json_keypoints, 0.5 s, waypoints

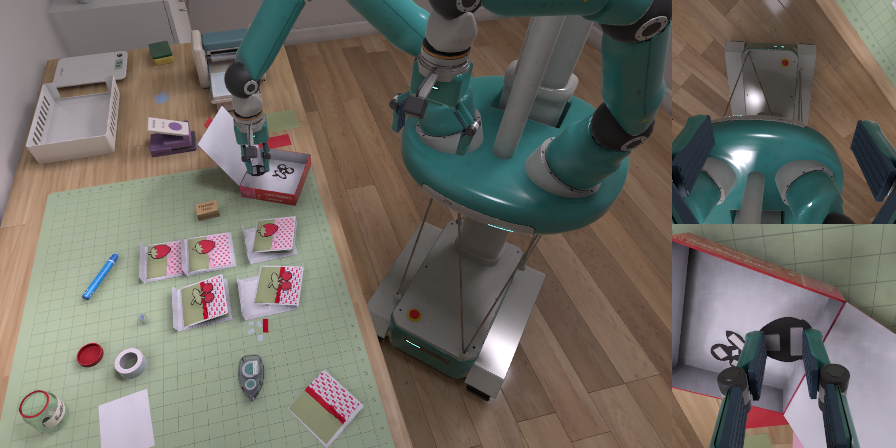R 384 -489 82, 0 0 -100, 66 -75 0, 27. L 434 -66 378, 0 0 -100, 0 -100 0, 96. Camera 1005 118 862, -55 -34 -76, -52 85 0
{"right": {"points": [384.6, -489.1, 201.5, 368.8, -471.2, 81.6, 399.9, -506.8, 81.5]}, "left": {"points": [434.3, -65.6, 498.4, 434.2, -123.5, 378.3, 434.2, -7.5, 378.4]}}

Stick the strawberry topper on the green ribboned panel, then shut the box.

{"right": {"points": [393.2, -476.9, 211.6, 385.6, -445.5, 93.8, 415.8, -479.9, 91.6]}, "left": {"points": [450.9, -56.9, 483.2, 451.3, -124.1, 370.4, 447.8, -17.9, 357.8]}}
